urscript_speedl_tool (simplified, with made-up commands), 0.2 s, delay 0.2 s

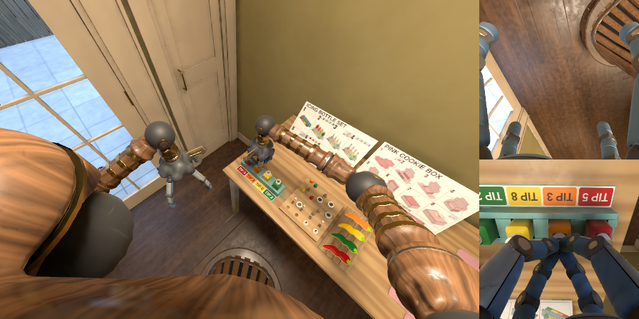R 107 813 528, 0 100 0, 2 0 100, 7, tips 0 -12 179, 13 0 179, 0 14 180, -14 0 179. L -229 667 341, 0 100 -1, 96 0 -29, 195, tips 0 110 179, 110 0 179, 0 -110 179, -110 0 179. Base. Camera 935, 0 83 56, 100 0 0

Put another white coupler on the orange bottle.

right: speedl(in_tool([-0.001, -0.002, -0.007, 0.00, 0.00, 0.00]), a=5)
right: rq_move(255)
right: set_thumb([0.000, 0.000, 0.000])
right: set_index([0.000, 0.000, 0.000])
right: set_middle([0.000, 0.000, 0.000])
right: set_ring([0.000, 0.000, 0.000])
left: speedl(in_tool([0.000, 0.000, 0.000, 0.00, 0.00, 0.00]), a=5)
left: rq_move(0)
left: set_thumb([0.000, 0.000, 0.000])
left: set_index([0.000, 0.000, 0.000])
left: set_middle([0.000, 0.000, 0.000])
left: set_ring([0.000, 0.000, 0.000])
set_base([0.000, 0.000, 0.00])
